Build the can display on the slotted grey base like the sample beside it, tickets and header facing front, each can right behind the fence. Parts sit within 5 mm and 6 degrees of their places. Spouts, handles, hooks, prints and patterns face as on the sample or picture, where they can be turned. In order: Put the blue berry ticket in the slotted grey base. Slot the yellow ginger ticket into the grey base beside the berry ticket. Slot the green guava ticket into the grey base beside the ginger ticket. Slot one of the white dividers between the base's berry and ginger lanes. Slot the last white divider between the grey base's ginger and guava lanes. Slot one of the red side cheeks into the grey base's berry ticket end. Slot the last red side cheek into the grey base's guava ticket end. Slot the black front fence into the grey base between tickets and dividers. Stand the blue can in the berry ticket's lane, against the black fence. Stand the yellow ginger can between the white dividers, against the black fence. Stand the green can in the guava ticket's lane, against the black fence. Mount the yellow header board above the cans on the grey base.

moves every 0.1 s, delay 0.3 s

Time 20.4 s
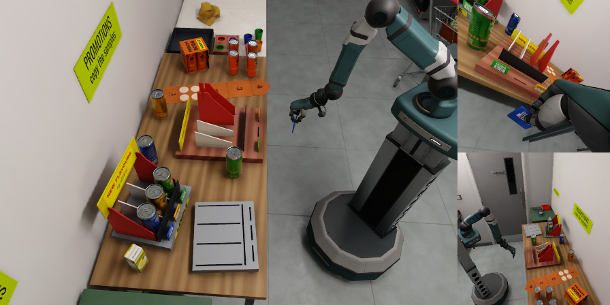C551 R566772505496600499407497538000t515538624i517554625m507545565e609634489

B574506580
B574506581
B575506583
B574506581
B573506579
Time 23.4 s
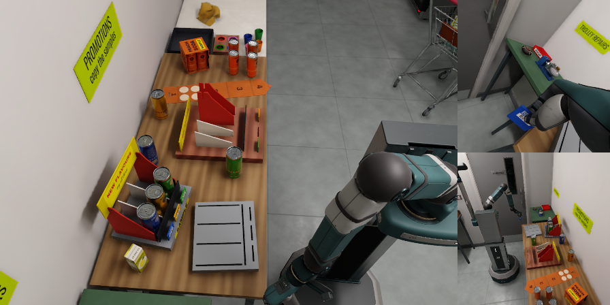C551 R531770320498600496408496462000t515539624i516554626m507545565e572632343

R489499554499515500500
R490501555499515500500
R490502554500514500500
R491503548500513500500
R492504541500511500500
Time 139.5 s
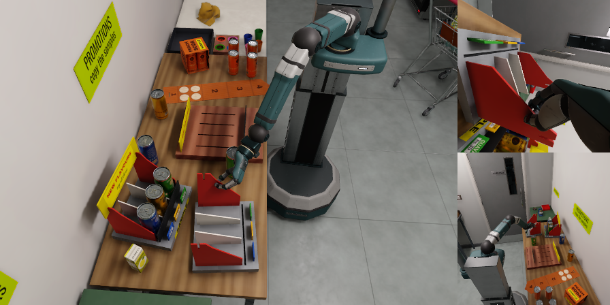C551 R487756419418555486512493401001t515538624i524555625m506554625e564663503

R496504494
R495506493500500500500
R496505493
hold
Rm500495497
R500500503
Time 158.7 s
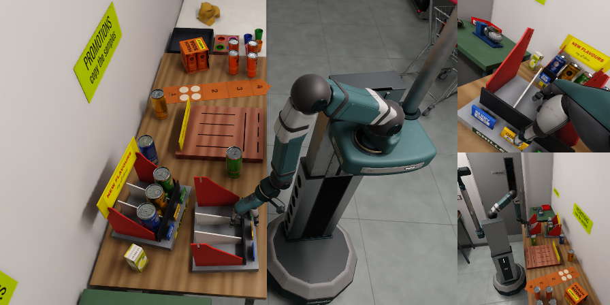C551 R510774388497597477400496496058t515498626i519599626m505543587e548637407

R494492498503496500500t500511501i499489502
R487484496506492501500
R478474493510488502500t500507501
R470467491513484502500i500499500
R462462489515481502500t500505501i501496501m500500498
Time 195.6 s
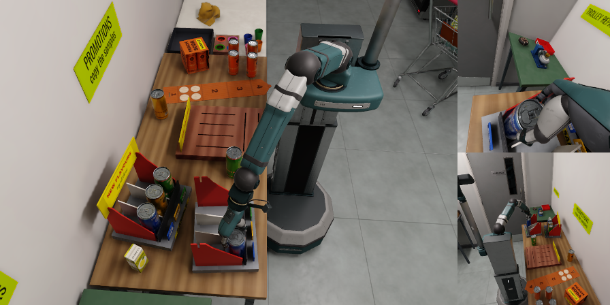C551 R502757366521598498425515436041t515509625i514585625m506544567e550646444

R499502502
R500504501i503477498m500501499
hold
Rt501518498i502482499
Rt500506500i500494500
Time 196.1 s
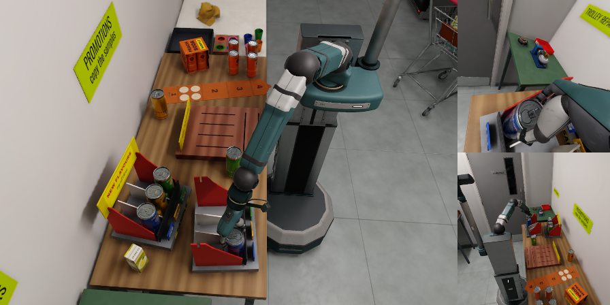C551 R501757367520598498425514436040t515510625i514586625m506544563e549646444

R501502501t500498500i499501500m500499501
Rt500496500i499502500
R501501501t500494500i499503500
Rt500493500i500504500m500499505
R500499500t500495500m500500506
R500495500m500500506
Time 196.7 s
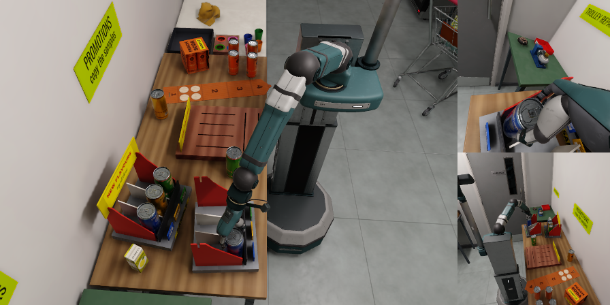C551 R501757367520598498425514436045t515507625i515590625m506544564e549646444

R500491500i501500500m500500506
R500486500i500499500
R500482500i500499500m500500503
R500483500
R500487501
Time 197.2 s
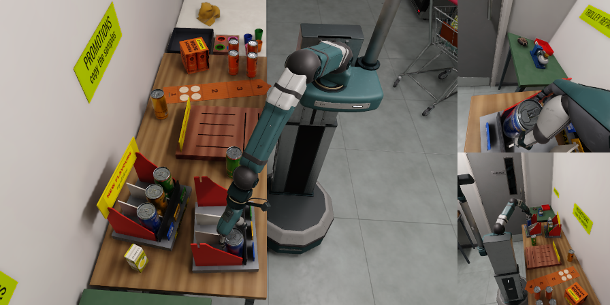C551 R501754367520598498425515436051t515502625i515593625m506543573e550644445

R500492500
hold
hold
hold
R498493504500500501500t500498500i500502500
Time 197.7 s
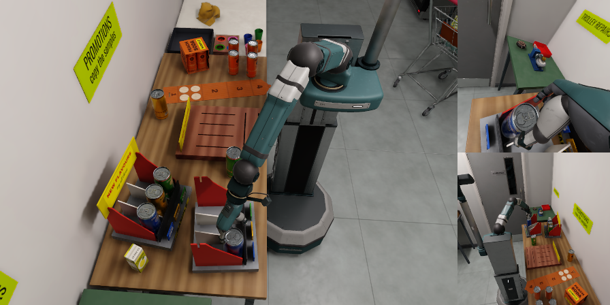C551 R501748367520598498425515436051t515502625i515592625m506543574e551641447

R495485510500499501500
R490480522501499502500i500501500
R485479533502500503500
R480480542502501503500
R477481547502502503500
R476484551503503503500
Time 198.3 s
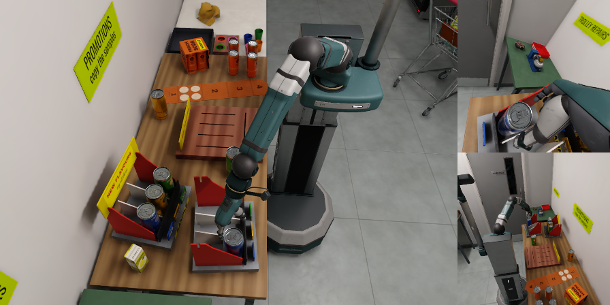C551 R498743373518598499425513436054t515500625i515594625m506543574e551634452

R475486552503503503500
R474489552503503503500
R474492552503504503500
R474495553503504503500
R474498553503504503500
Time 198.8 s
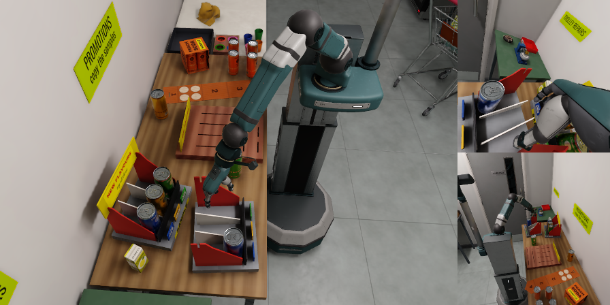C551 R486734398513599502421511439054t515500625i515594625m506543574e550623466

R474501553503504502500
R474504553503505502500
R473506554503505502500
R473508554503504503500
R474510553504504502500
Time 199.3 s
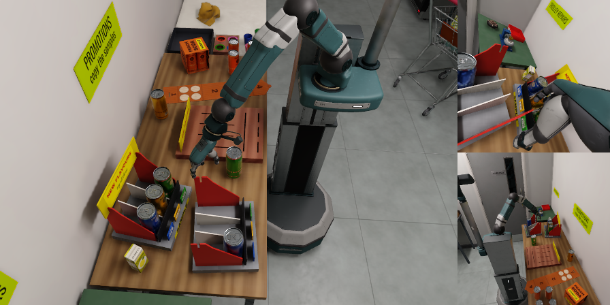C551 R475732422509599505417510445054t515500625i515594625m506543574e547619475

R475510553504504502500
R474510553504505502500
R474511553503505502500
R474511553503504502500
R475511553504504502500
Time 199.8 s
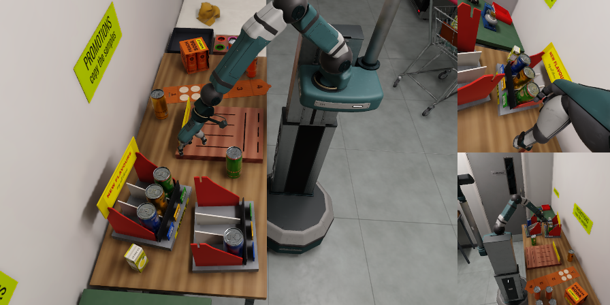C551 R460737451505599511412510453054t515500625i515594625m506543574e539621486

R475510553504504502500
R475510553504504502500
R474509553504504502500
R475510553504504501500
R475509553504503501500
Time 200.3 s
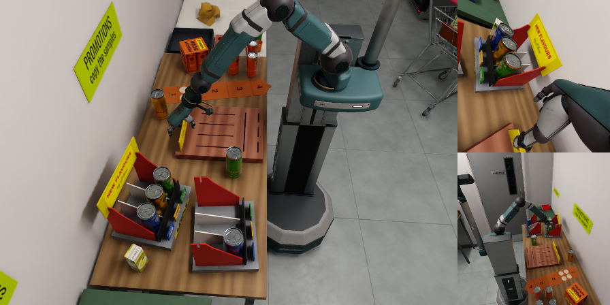C551 R449742475504599516409510460054t515500625i515594625m506543574e533625494

R475508553504503501500
R475507553504503501500
R475506553504503501500
R475505553504502501500
R475504553504502501500
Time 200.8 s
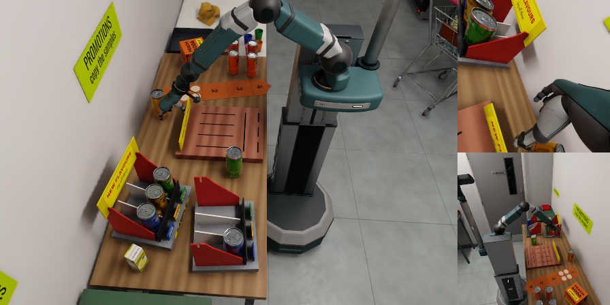C551 R436747502503597523406511467054t515500625i515594625m506543574e525633505

R475504553504502501500
R475504552504501501500
R477504548504501501500
R479504543504501500500
R484503535503500500500
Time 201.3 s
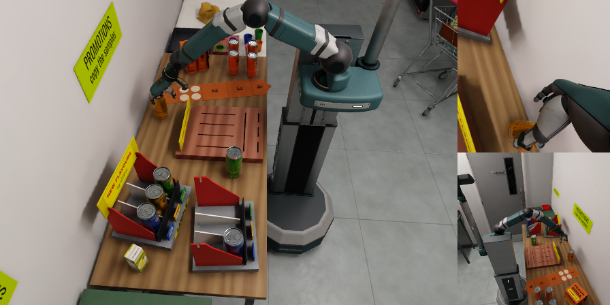C551 R423750529504596529405512472054t515500625i515594625m506543574e519644516

R488504526503500501500
R494505514
R498506506
R500504501
R500502500500500500500
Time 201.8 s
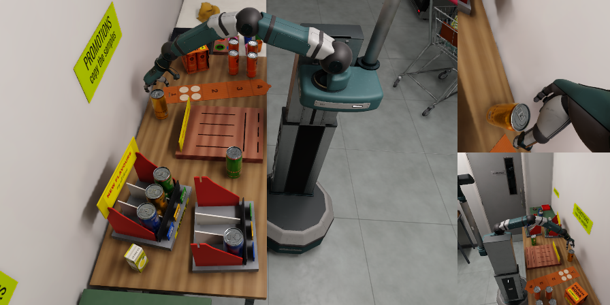C551 R413752549504594535405514474054t515500625i515594625m506543574e515658524

hold
hold
hold
R500501500503496501500
R499504500506492502500
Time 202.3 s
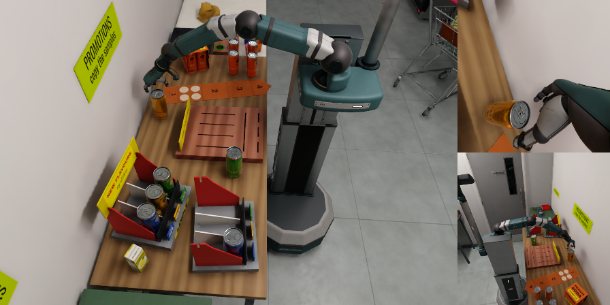C551 R413753550504593535404514474054t515500625i515594625m506543574e514660525

R498506500509488504500
R497508500511487504500
R498508500510488504500
R500509499508491503500
R500514499505495502500
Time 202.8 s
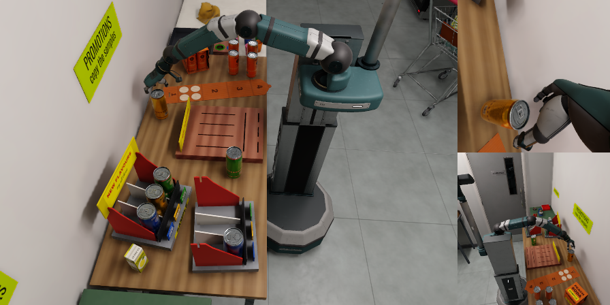C551 R411756551494589546409513461054t515500625i515594625m506543574e514660525

R501521500
R500522500
R500518500500500500500
R500509500
hold
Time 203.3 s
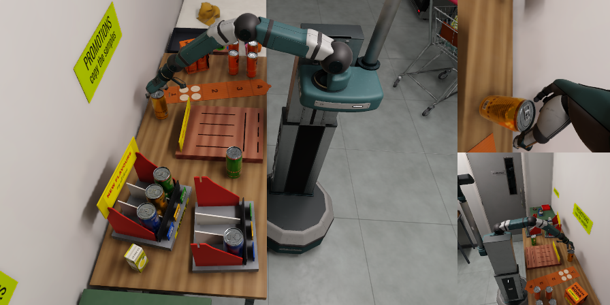C551 R411763551487585551412514455054t515500625i515594625m506543574e514662524

hold
Rt500504500i500495500
hold
Ri500495500
Rt500504500i500495500
Ri500495500
Rt500504500i501500500
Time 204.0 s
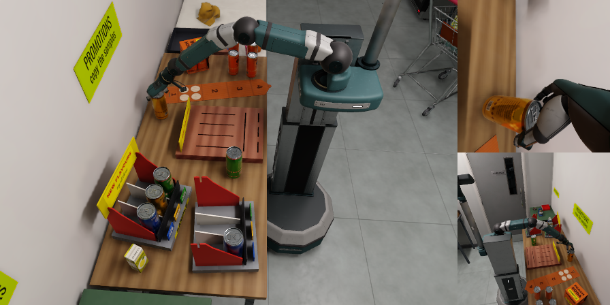C551 R411766551487585551412514455049t515502625i515590625m506543574e513666525

Rt500499500i500499500
Rt500505500i500493500
Rt501512500i501486500m500500497
Rt501517499i501482499
Rm500500497
Rt501518499i501483498m500500497
Rt501517499m500500497
Rm500500497
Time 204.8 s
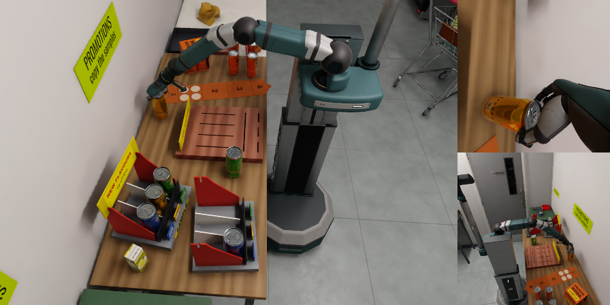C551 R411766551487585551412514455042t515507625i515585626m506543571e513666525

Rm500500497
hold
R500501500m500500497
R500503500
R501506500
R500506501497503498500m500501498
R500506501494507497500
R500506502491511495500
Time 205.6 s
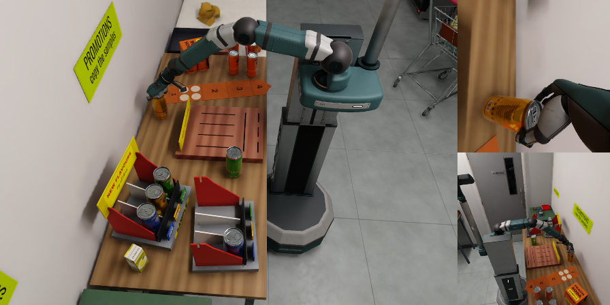C551 R411766551487585551412514455042t515507624i515584625m506543565e513666525

R500506503488515495500
R500506504486518495500
R499506505486520495500t506518499m500501500
R500506505486521496500
R500506504486523497500
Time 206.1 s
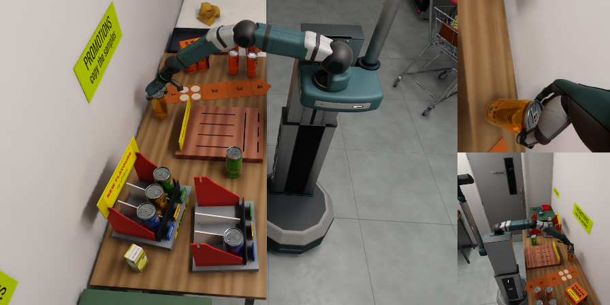C551 R411766551497591542407513465043t512506624i515584625m506544563e512670525

R501506504486524498500
R501506504486524499500
R501507503487524500500t508518499i501484499
R502507503487524501500
R502506503488524502500
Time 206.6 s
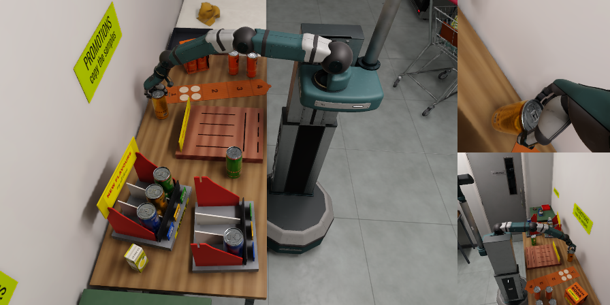C551 R411766552513598517401513498044t512506624i515584625m506545563e512678527

R502506504488524503500
R502507503488524504500
R503507503488524505500
R504506503488523506500
R504506502489522507500
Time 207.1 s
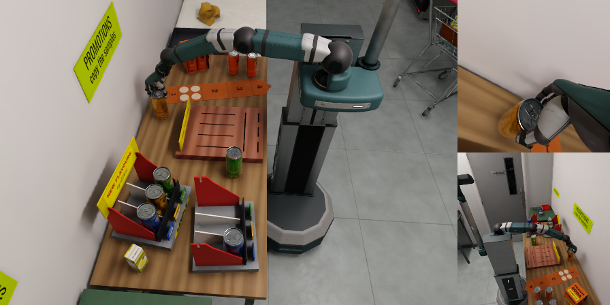C551 R411766552510599490407513535044t515506624i515584625m506545563e513678529

R504507502490520507500
R503506502491517507500
R503506501493513505500
R502506501495508503500t502514500i500488500
R501505501497504502500t500505500i500496500
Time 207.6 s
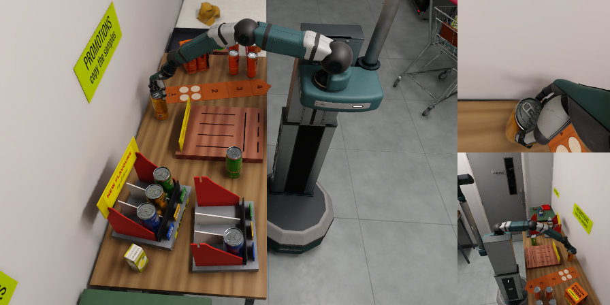C551 R411767552491595470425513565044t516506624i516584625m506545563e514670530

R501504500t499499500i500501500
R500502500499501500500t498498500i500504500
R500499501t498496500i500506500
R500497500t497494500i500510500m500498504
R500494500500499500500t497494500i500507500m500499506
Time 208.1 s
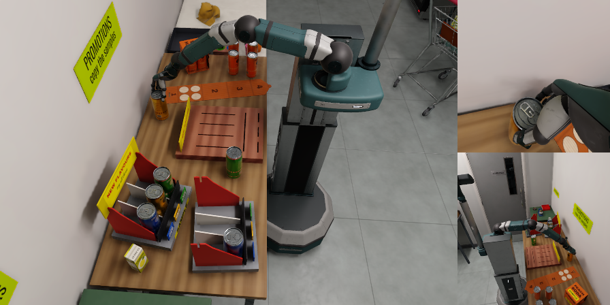C551 R412767552481592466433513573047t518503624i516584625m506545563e514668531

R499491499502496498500t499499500m500500506
R498488499504493496500t500502500m500500506
R498485499505490495500m500500505
R498483499506488494500m500499504
R498487498506488495500
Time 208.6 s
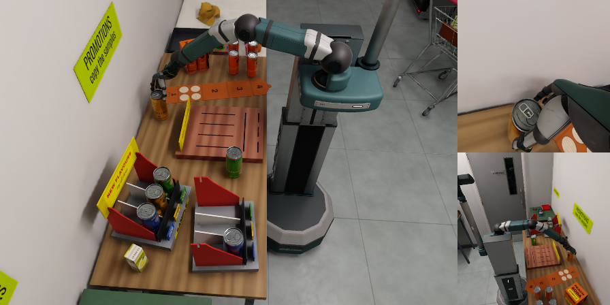C551 R412764552484593466431514571057t515498624i515594625m506544569e514666531

R498493498506489496500
R498498499507487495500m500500501
R498499499508484494500
R499500498509482495500
R499500497508483496500
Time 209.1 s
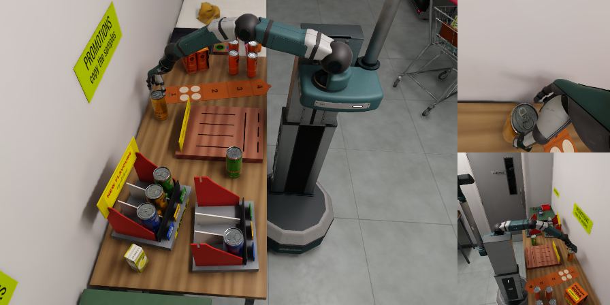C551 R411759552497596474420513559054t516499624i515594625m506543574e514666530

R499500498506487497500
R499500499504492498500
R500500499502496499500
hold
hold
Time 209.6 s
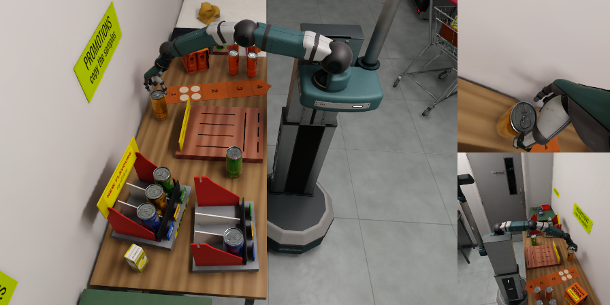C551 R411759552511599489408514536054t516499624i515594625m506543574e513672529

R500500500
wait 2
R500508498
R500515496500500501500
R500518496
R500515498
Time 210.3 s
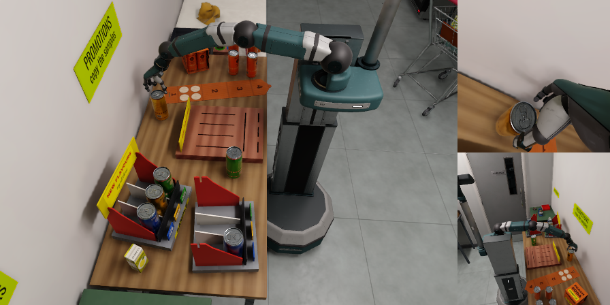C551 R411759552512599490407514534054t516499624i515594625m506543574e513672529

R500510500
hold
hold
Rt500507500i500494500
hold
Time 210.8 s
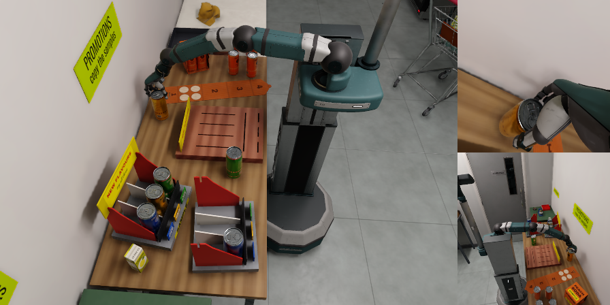C551 R411766551511599490407514534054t516499624i515594625m506543574e512677529

Rt500506500i500494500
Rt500506500i500494500
Rt500501500i500494500
Rt500501500i500499500
Rt500510500i500491500m500500499
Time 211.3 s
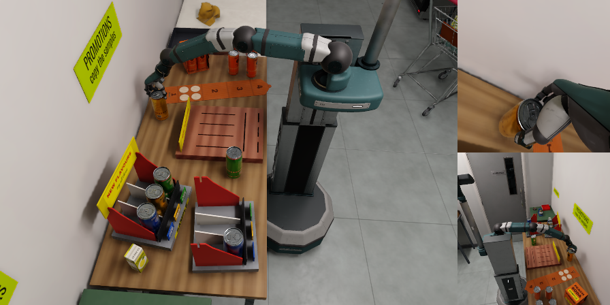C551 R411766551511599490407514534046t516505624i516588625m506543574e512677529

Rt500520499i501482499m500500497
Rt501527497i502476497
Rm500500497
Rt502526497i502475497m500500497
Rm500500497
Rm500500497
